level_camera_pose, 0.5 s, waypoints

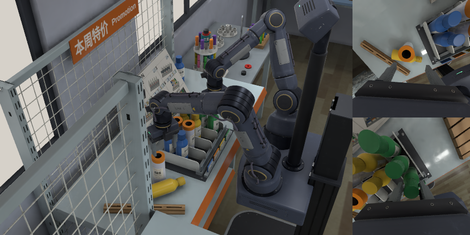R 147 1128 1417, 1 100 0, 83 -1 56, 45. L -68 1071 1114, 0 100 0, 86 0 52, 78. Base. Camera 1278, -1 64 77, 100 2 0
R537782604501600500583499556045 L483768529500600500586500552078 B500500500

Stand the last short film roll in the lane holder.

L477772531500600500596500527078
